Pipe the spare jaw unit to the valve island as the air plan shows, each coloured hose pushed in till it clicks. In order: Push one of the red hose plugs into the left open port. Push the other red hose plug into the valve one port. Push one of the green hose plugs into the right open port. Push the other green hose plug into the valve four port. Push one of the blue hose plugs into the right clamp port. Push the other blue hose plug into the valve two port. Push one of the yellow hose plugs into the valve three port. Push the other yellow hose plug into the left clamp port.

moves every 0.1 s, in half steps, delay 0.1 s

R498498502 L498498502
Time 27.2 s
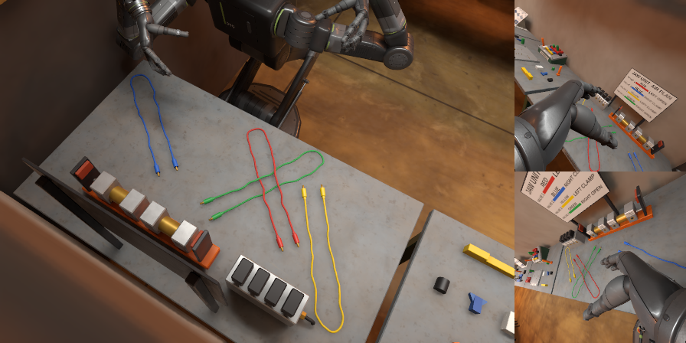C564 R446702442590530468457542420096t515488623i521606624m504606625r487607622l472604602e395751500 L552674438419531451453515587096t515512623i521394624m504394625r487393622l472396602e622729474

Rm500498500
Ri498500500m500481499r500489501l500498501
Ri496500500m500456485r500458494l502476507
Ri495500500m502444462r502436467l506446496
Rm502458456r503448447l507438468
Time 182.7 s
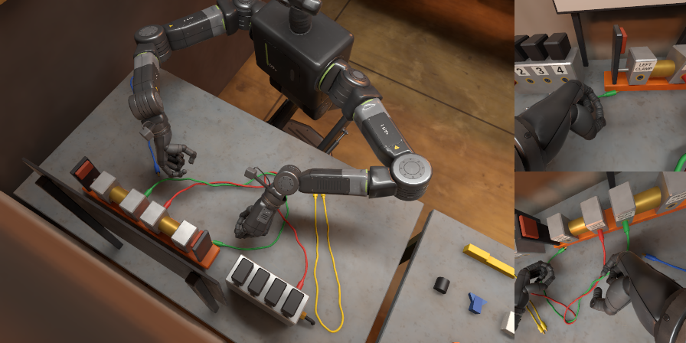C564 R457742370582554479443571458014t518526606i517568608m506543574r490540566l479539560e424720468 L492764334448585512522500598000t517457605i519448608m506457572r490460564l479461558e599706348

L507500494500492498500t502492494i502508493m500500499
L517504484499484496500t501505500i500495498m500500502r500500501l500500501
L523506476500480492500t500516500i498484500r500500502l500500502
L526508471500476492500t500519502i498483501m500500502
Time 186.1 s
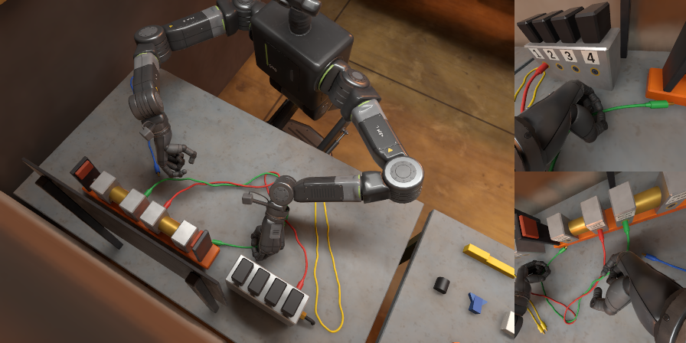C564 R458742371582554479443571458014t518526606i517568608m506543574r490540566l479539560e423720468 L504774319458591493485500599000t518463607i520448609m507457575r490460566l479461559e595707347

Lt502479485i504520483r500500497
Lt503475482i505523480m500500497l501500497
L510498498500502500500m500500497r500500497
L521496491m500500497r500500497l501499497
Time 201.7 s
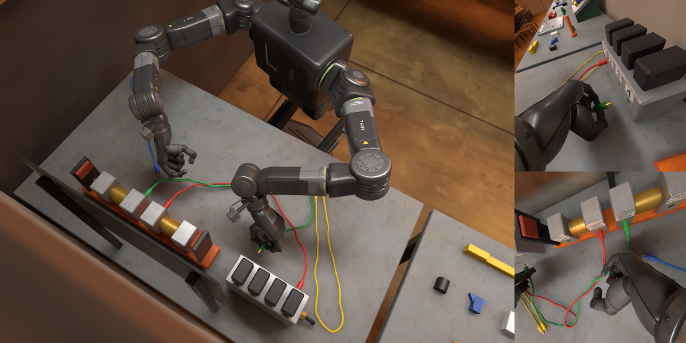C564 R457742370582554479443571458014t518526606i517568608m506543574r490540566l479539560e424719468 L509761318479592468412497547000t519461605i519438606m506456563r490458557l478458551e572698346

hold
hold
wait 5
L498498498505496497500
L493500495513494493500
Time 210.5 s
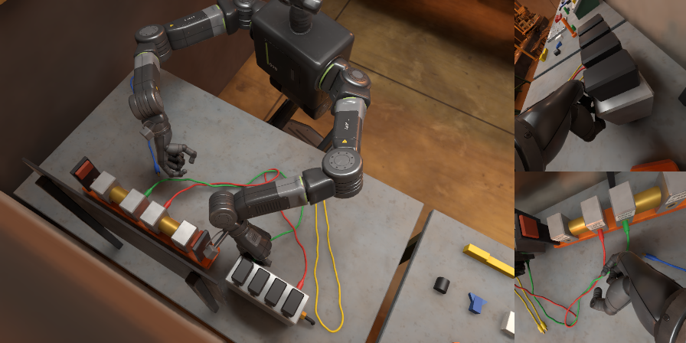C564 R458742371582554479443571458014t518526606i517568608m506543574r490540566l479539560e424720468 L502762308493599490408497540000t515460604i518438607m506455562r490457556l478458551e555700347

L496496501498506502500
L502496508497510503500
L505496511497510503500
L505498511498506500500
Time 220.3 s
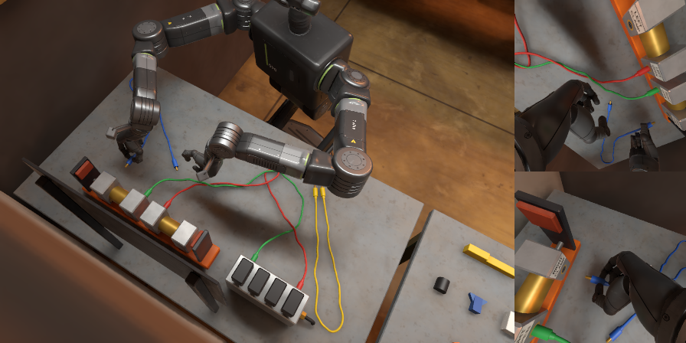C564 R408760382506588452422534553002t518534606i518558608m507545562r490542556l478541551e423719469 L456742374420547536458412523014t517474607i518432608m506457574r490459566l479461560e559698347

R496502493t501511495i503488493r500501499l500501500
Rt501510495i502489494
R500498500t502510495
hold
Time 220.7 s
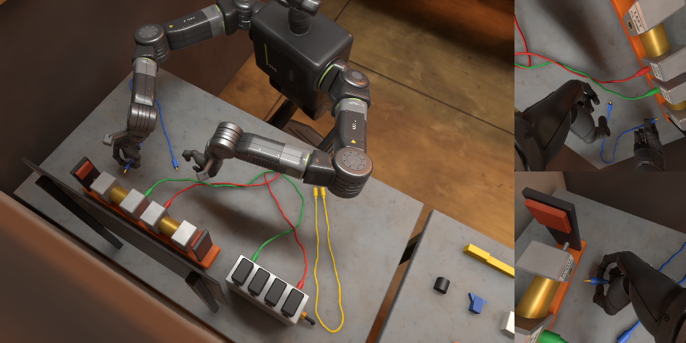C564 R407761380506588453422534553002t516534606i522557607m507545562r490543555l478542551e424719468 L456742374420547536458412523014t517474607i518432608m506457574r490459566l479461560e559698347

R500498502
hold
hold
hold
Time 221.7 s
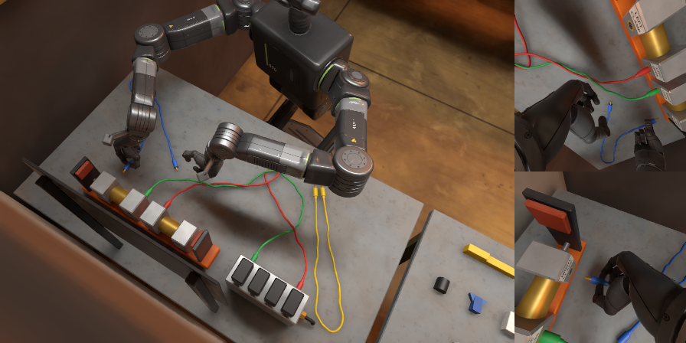C564 R407761380506588452422534553002t517534606i518557607m507545562r490543555l478542551e424719468 L456742374420547536459412523014t517474607i518432608m506457574r490459566l479461560e560697347

hold
hold
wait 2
R495496489500506500500
R489496478500512500500
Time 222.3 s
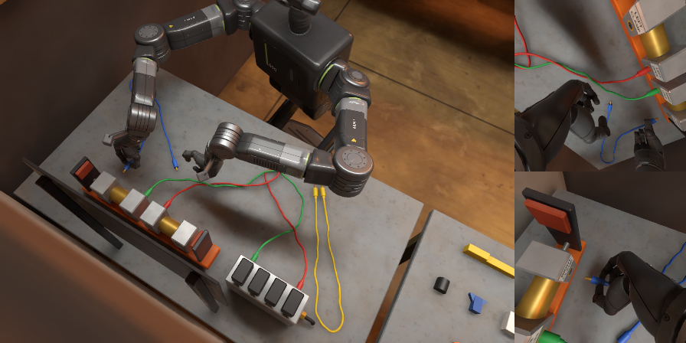C564 R407761380506588453423534553002t517534606i518557607m507545562r490543555l478542551e424719467 L456742374420547536458412523014t517474607i518432608m506457574r490459566l479461560e559697347

R486496473500512500500
R486498476
R490498482
R491496488
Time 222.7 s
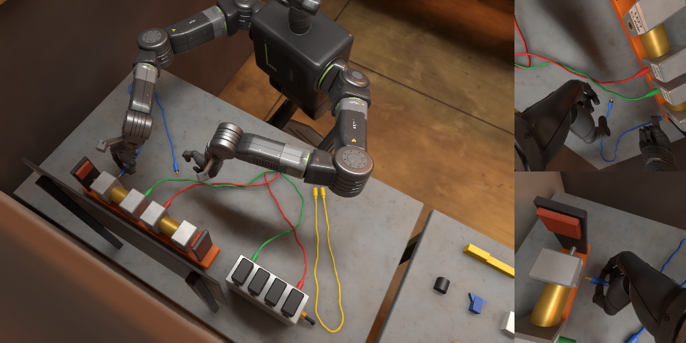C564 R404761374503588453426534558002t517534606i518557607m507545562r490543555l478542551e428718460 L456742374420547536458412523014t517474607i518432608m506457574r490459566l479461560e559697347

R491496490
R494496491498502500500
R497498495
Rt504513493i503487493
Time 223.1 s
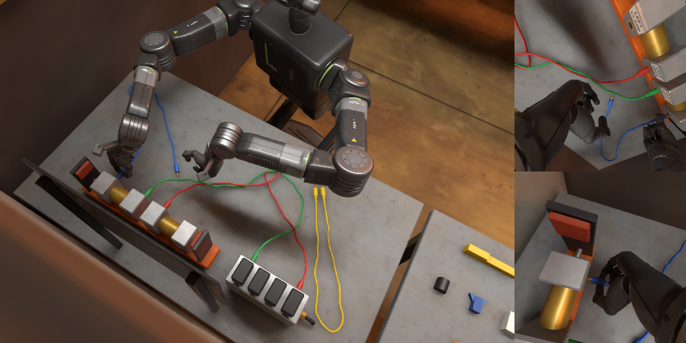C564 R402761372503588452427534559002t516534606i518558607m507545562r490543555l478542551e429718458 L456742374420547536458412523014t517474607i518432608m506457574r490459566l479461560e559697347

R500498498t504516491i503485491
Rt505518489i504483489
Rt505520488i505481488
R497498497t505523485i505479484
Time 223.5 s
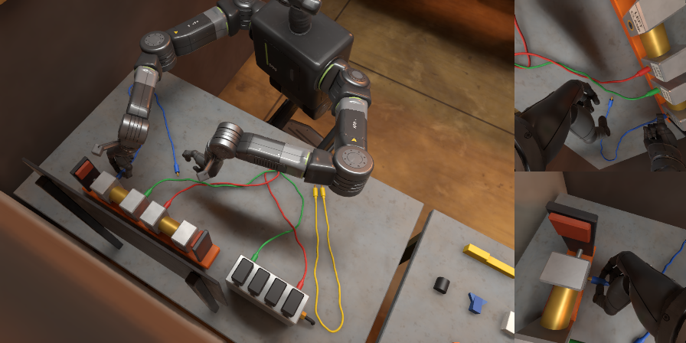C564 R402761372502588452427534559002t517534606i518557607m507545562r490543555l478542551e429718458 L456742374420547536458412523014t517474607i518432608m506457574r490459566l479461560e559697347

R494496491502500500500i505479485
R491496488
R493496487502500500500
R493496485502502500500
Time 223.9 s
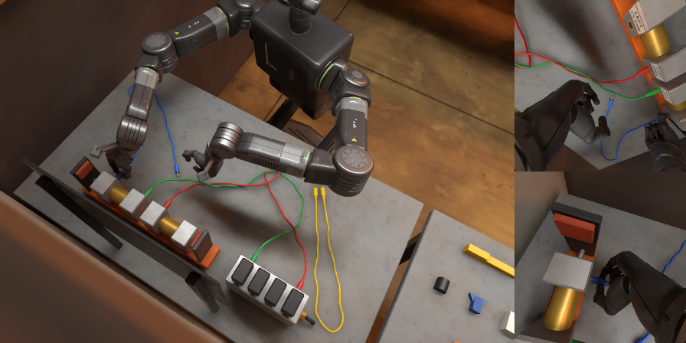C564 R402761371503588453427534559001t516535605i519558607m507545562r490543555l478542551e431717456 L456742374420547536458412523014t517474607i518432608m506457574r490459566l479461560e559697347

R490496484
R492496483502502500500
R494496485502502500500
R495494487500504500500
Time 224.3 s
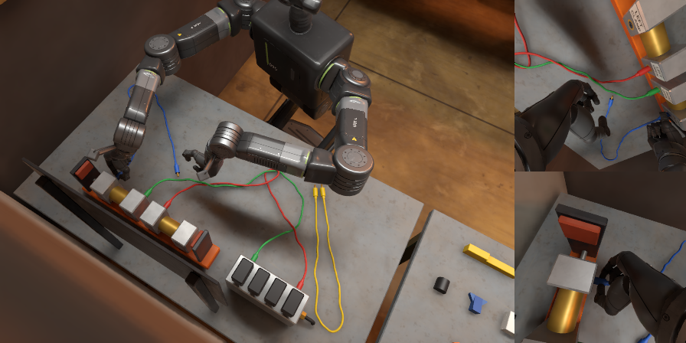C564 R401761370503589455428533561001t514535605i518558607m507545562r490543555l478542551e434717452 L456742375420547536458412523014t517474607i518432608m506457574r490459566l479461560e559697347

R497494486500504500500t506521486
R497494486502504500500
hold
R497494488500500500500
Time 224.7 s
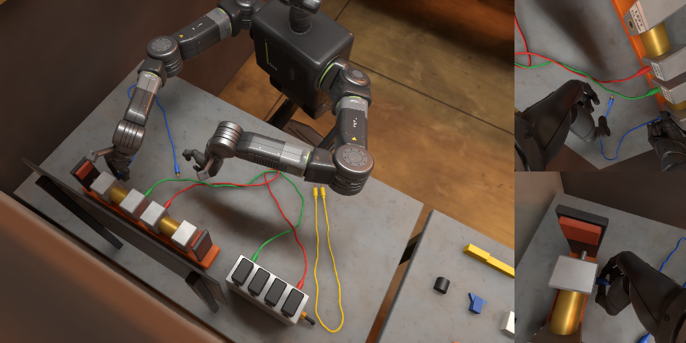C564 R401761370502590456431533564000t513536605i518558607m507545562r490543555l478542551e436716450 L456742375420548536458412523014t517474607i518432608m506457574r490459566l479461560e559697347

hold
hold
R501496496497494503500
R503496505495492503500
R506496509495492503500
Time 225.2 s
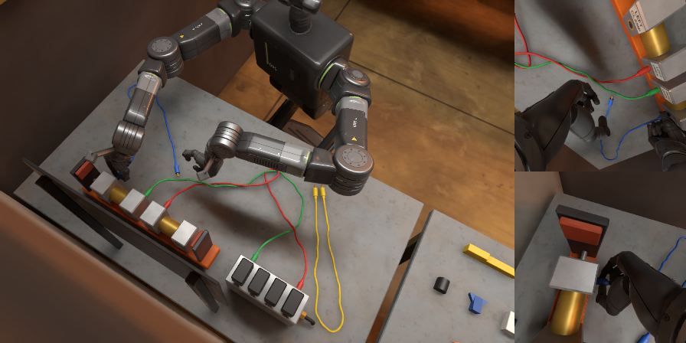C564 R401761370501589454429533563000t513536605i518558607m507545562r490543555l478542551e433717453 L456742374420547536458412523014t517474607i518432608m506457574r490459566l479461560e559697347

R506496509496494501500
R508496508498496500500
Rt505520487i504479486
Ri505479486
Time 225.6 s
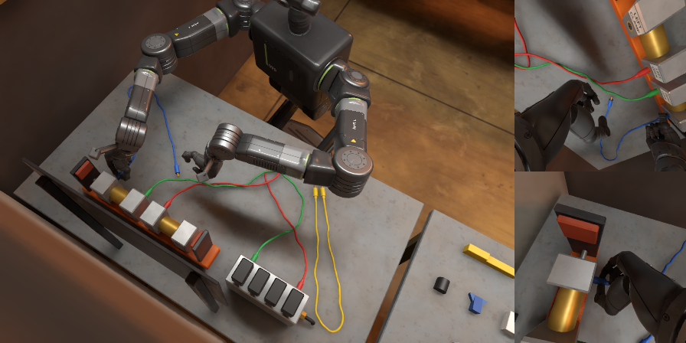C564 R401761370502588452427534559001t515536605i519558607m507545562r490543555l478542551e431717456 L456742374420547536458412523014t517474607i518432608m506457574r490459566l479461560e560697347

Rt505521486i505478485
hold
Rt502512493i502488493
Rt499500500i501499500
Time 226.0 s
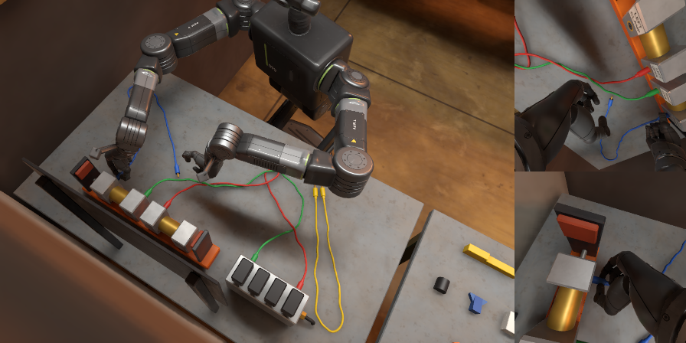C564 R401761370502588452427534559001t516535605i518558607m507545562r490543555l478542551e431717456 L456742374420547536458412523014t517474607i518432608m506457574r490459566l479461560e560697347

Rt500499500i501500500
Rt500498500i501501500
Rt500498499i500501499
Rt500497500i500502499
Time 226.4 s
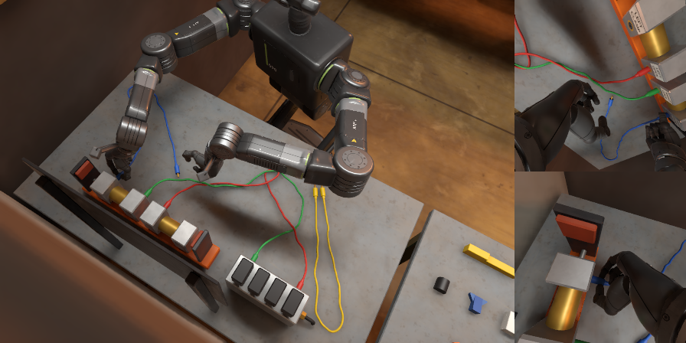C564 R402761371502588452427534559004t516533606i519560608m507545562r490543555l478542551e431717457 L456742374420547536458412523014t517474607i518432608m506457574r490459566l479461560e560697347

Rt500495500i499505499m500499504r500498504l501498503
Rt501497500i499505499m500499506l500499503
Rt501498500i498503500m500501507r500498507l500499503
Ri499501500m500500506r500499504l501499506
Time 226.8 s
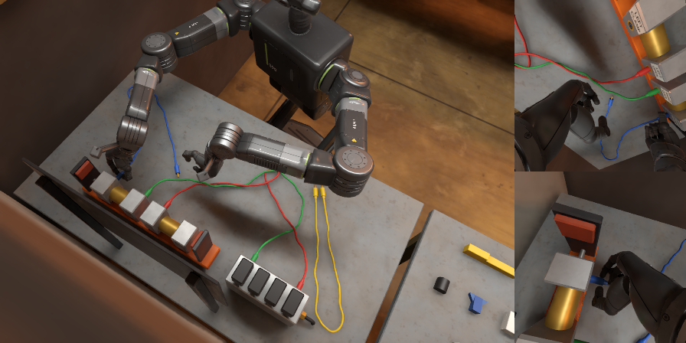C564 R402761371502588452427534559011t516529606i518565607m507544567r490542559l478541553e431717457 L456742374420547536458412523014t517474607i518432608m506457574r490459566l479461560e560697347

R499486506m500500505 L505496497502506500500
R498464517m500499504r500500502l501499504 L511492487504514501500
R501444533t500497500i499502500r500500502 L517490478507524503500
R513436548r500500502 L524488470507534503500
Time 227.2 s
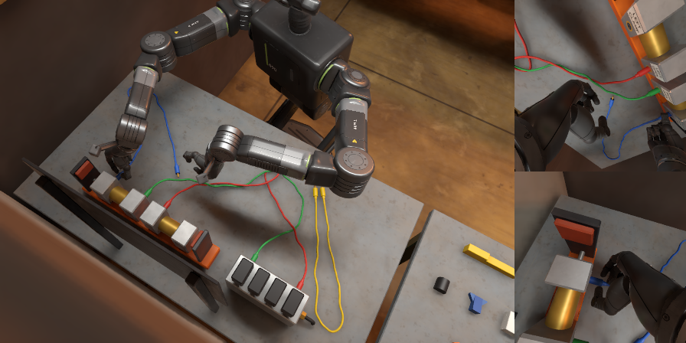C564 R401756373502588452427534559011t517529606i517566607m507544573r490541563l479540559e429714459 L457741372422546542460411524014t517474607i518432608m506457574r490459566l479461560e562699346

R521440555i500502500r500500502l500500501 L527488465508538500500
R522450552 L526484463510540500500
R521466538502494502500 L525486464510540500500
R524480523503486503500 L525488464510540500500
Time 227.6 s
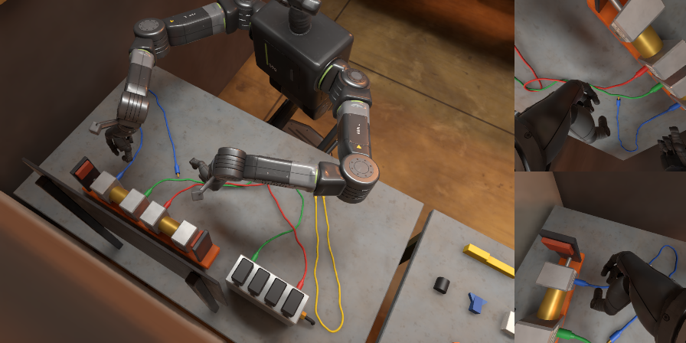C564 R405745383502588452427534559015t517526606i517568607m507544574r490541565l478539560e424710468 L463739366436542564468409527014t517474607i518432608m506457574r490459566l479461560e564704345

R530490514504476507500 L525488466510540500500
R538494512504470509500 L523486466510540498500
R542494513505466511500 L520488471508536498500
R542496515503464514500 L517490478506528499500
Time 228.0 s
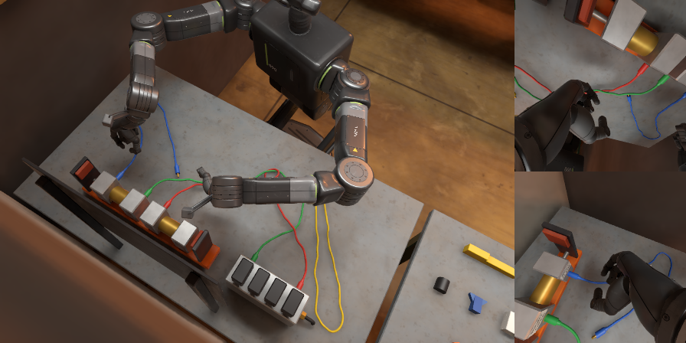C564 R412744385505589455416528546015t517526606i517568607m507544574r490541565l478539560e422710472 L469737359457537582475408529014t517474607i518432608m506457574r490459566l479461560e559706345

R542500515503462514500 L513492487506518499500
R544504515501462514500
R544506515501462512500
R544510515499462513500
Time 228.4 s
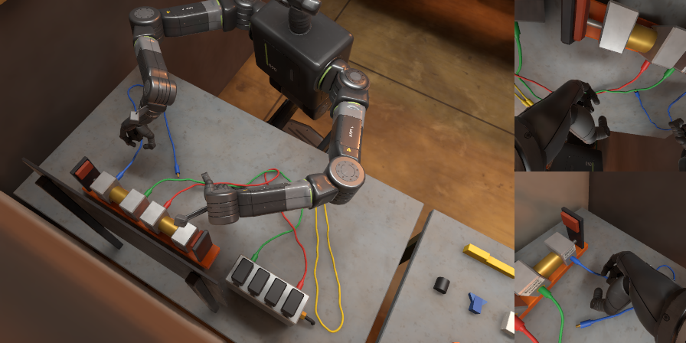C564 R421744388507590458404518522015t517526606i517568607m507544574r490541565l478539560e420710478 L471735356467534588477407528014t517474607i518432608m506457574r490459566l479461560e557706346

R544514515499464513500
R544518515499464513500
R544522515497464513500
R542524515495462513500
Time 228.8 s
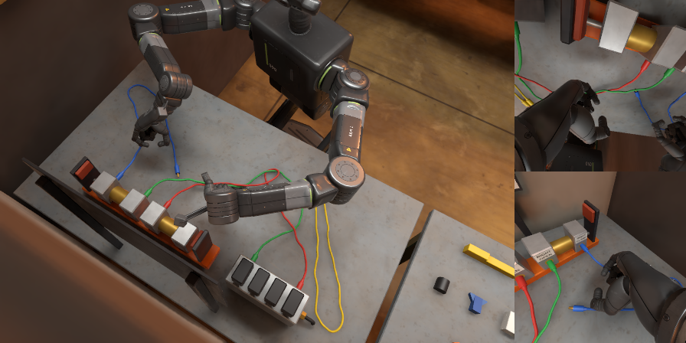C564 R430748390509591460400509497015t517526606i517568607m507544574r490541565l478539560e418712483 L471735356467535588477407528014t517474607i518432608m506457574r490459566l479461560e557706346

R541532511494466512500
R536542504496472509500
R528552496497480507500
R516556490
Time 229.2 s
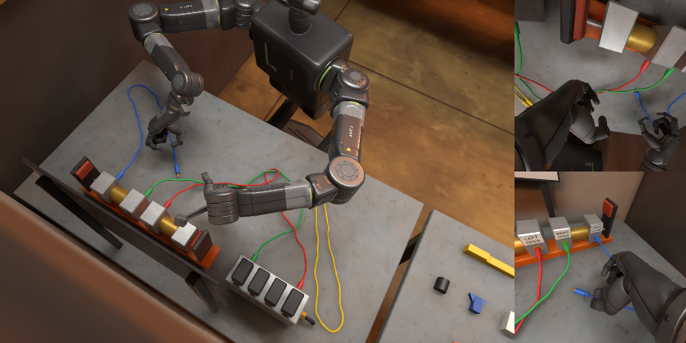C564 R438756392511591459403501475015t517526606i517568607m507544574r490541565l478539560e417717486 L471735356467535588477407528014t517474607i518432608m506457574r490459566l479461560e557706346

R508544490
R503520495
hold
hold
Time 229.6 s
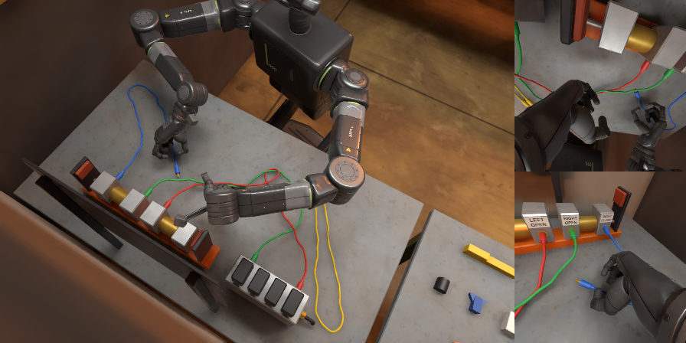C564 R439763390511591459404500472015t517526606i517568607m507544574r490541565l478539560e417720485 L471736356467535588477407528014t517474607i518432608m506457574r490459566l479461560e557706346

hold
R505518487500502500500
R508536473500504500500
R510544471500504498500
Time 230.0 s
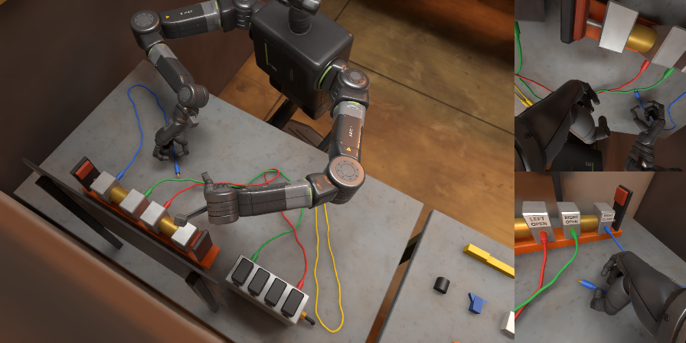C564 R440767387511591459404500474015t517526606i517568607m507544574r490541565l478539560e418722481 L471735356467535588477407528014t517474607i518432608m506457574r490459566l479461560e557706346

R507540478500504498500
R504532489
R502526498
R500514502
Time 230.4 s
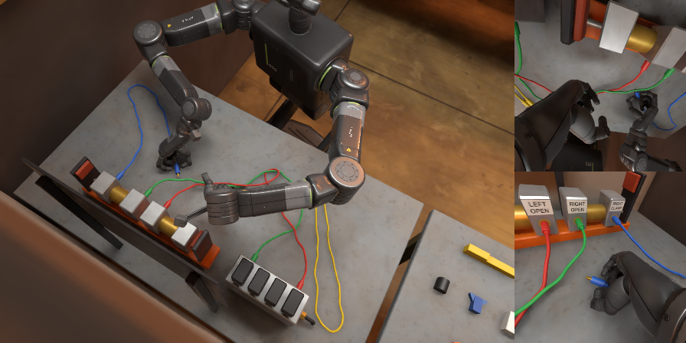C564 R441774384511591459403501475015t517526606i517568607m507544574r490541565l478539560e420726478 L471736356467535588477407528014t517474607i518432608m506457574r490459566l479461560e557706346

hold
Rt500500501m499500501
Rt500502501i500498501
Rt500504501i500496501
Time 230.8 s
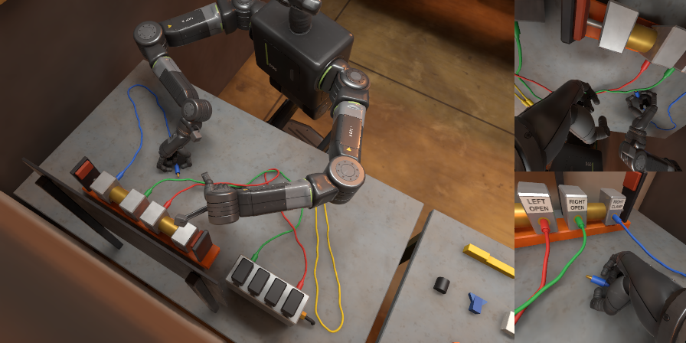C564 R441774384511590459403500475014t517526606i517568607m506543574r490541565l478539560e420726478 L471735356467535588477407528014t517474607i518432608m506457574r490459566l479461560e556706346

hold
Rt500504500i500495500
Ri501495500
hold
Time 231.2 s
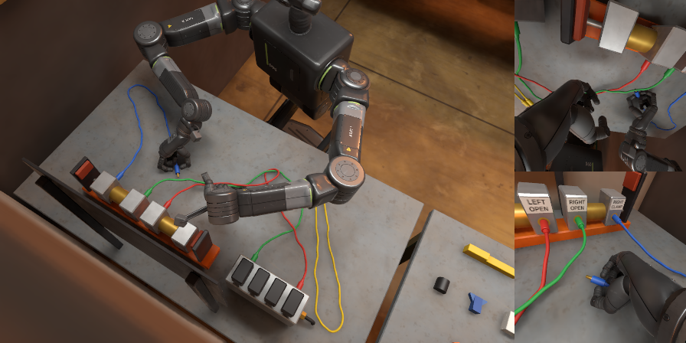C564 R441774384511590459403500475008t518530606i518563608m506543574r490541565l478539560e420726478 L471736356467535588477407528014t517474607i518432608m506457574r490459566l479461560e556706346

Rt499502500i500495500
Rt499502500i500495500
Rt499503500
Rt500503499i501497499
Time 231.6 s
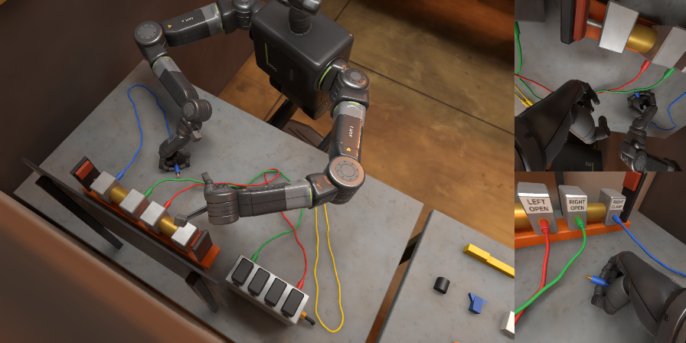C564 R441774384511590459403500475004t518532606i518559608m506543574r490541565l478539560e420726478 L471735356467535588477407528014t517474607i518432608m506457574r490459566l479461560e556706346

Rt501512494i502489493m501500498r500500498l501500498
Rt502520488i504481487m501500497r500500497
R503502503t503522487i505480486m500500497l501500497
R501488504t503523487i505479487m500500497r500500497
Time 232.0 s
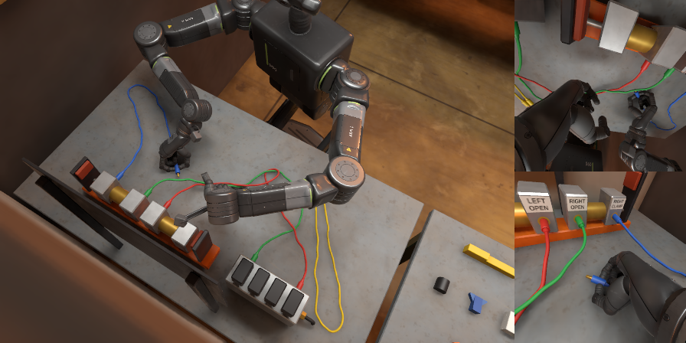C564 R441774384511590459403500475001t518534605i519557606m507543571r490541563l479539558e420726478 L471736356467535588477407528014t517474607i518432608m506457574r490459566l479461560e556706346

R501472504m500500497r500500497l501500498
R500454502t502521488i504480488m500500497l500500498
R500444502t502517490i504484490m500500497r500500497l500500498
R500428502t502513493i503487493m500500497l500500498
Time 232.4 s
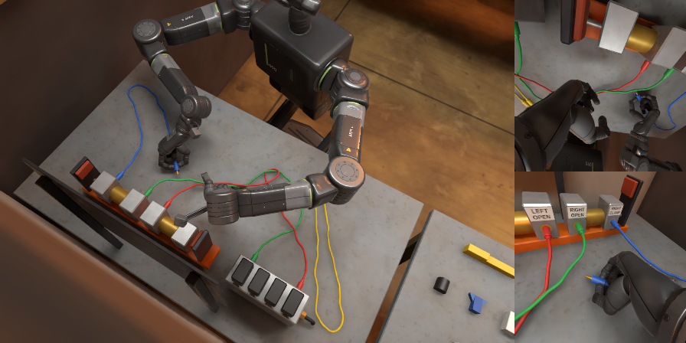C564 R441767384511591459403501475001t517534606i519557607m506543568r490540560l479540555e419722478 L471735356467535588477407528014t517474607i518432608m506457574r490459566l479461560e557706346

R500416502t501510495i502490495m500500497r500501497l500501498
R500418502t501510495m500500497r500501497l500501498
R501432504l500501498
R500460502
